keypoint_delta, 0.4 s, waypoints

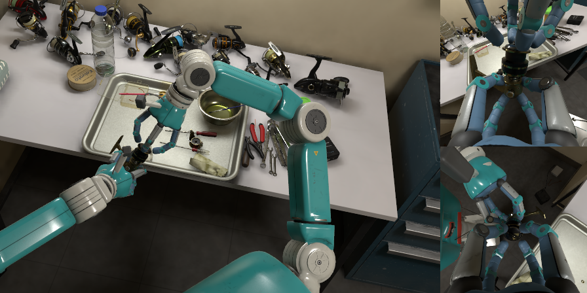R -52 861 706, -45 84 -31, 17 42 89, 30, tips 0 -22 123, 22 0 123, 0 22 123, -22 0 123. L -89 925 674, 33 54 77, 89 -46 -5, 28, tips 0 23 123, 25 0 123, 0 -19 121, -17 0 121. Camera 1097, 10 77 64, 99 -13 0

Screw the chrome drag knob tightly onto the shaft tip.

R500499498502507512497495486t500507499i491500498m500490497r509500498 L500500500486506501513492499t501481490i472500485m508518490r507500497
